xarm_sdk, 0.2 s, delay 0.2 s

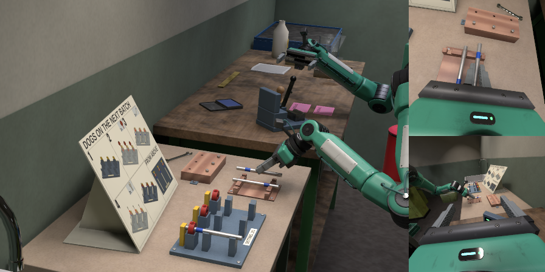R 591 -10 296, -19 98 -7, 98 19 7, 110. L 446 463 58, 70 22 -68, 30 -95 0, 10. Base. Camera -425 2154 812, 51 -79 -33, -83 -56 6
right.set_servo_cartesian([591.2, -9.6, 296.0, 134.2, -84.2, 146.7])
right.set_gripper_position(850)
left.set_servo_cartesian([446.1, 462.6, 57.6, -179.9, -47.3, 17.2])
left.set_gripper_position(81)
base.move(0.0, 0.0, 0.0)

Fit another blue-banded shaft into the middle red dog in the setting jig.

right.set_servo_cartesian([591.2, -9.8, 296.2, 133.6, -84.1, 147.3])
left.set_servo_cartesian([422.9, 523.6, 117.1, -179.9, -47.2, 16.8])
left.set_gripper_position(3)
base.move(0.0, -0.1, 0.0)
